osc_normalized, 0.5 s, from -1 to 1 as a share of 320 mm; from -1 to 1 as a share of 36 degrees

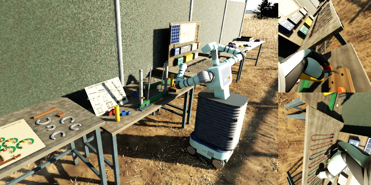R 352 -537 349, -3 -72 -69, 89 30 -35, 15, tips 14 20 90, 14 59 92, 6 36 62. L 518 -96 142, 0 0 -100, -50 86 0, 13, tips 12 -26 104, 21 -51 105, 6 -53 105. Base. Camera -520 1794 883, 63 -66 -41, -72 -69 -2

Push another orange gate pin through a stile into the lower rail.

[0.000, 0.000, 0.000, 0.000, 0.000, 0.000, 0.64, 0.000, 0.000, 0.000, 0.000, 0.000, 0.000, 0.000, 0.000, 0.000, -0.097, 0.168, 0.063, -0.384, 0.002, 0.233, 1.00, 0.000, 0.000, 0.000, 0.000, 0.000, 0.000, 0.000, 0.000, 0.000, 0.000, 0.000, 0.000]
